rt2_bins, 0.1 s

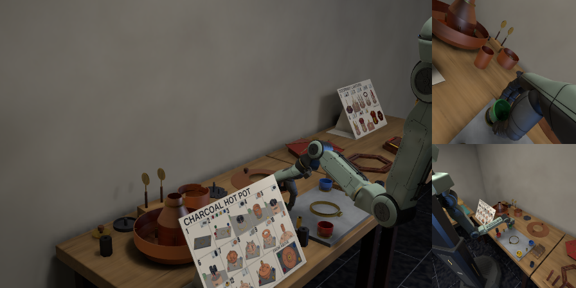R 440 -370 68, 0 -1 -100, 93 -36 1, 47, tips 19 21 148, 31 88 150, 8 87 150, -14 52 68. Base. Camera 535 1250 872, 9 -94 -34, -99 -10 2

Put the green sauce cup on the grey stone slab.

0 128 128 126 126 130 128 183 128 128 128 128 128 128 128 128 128 128 128 128 128 128 128
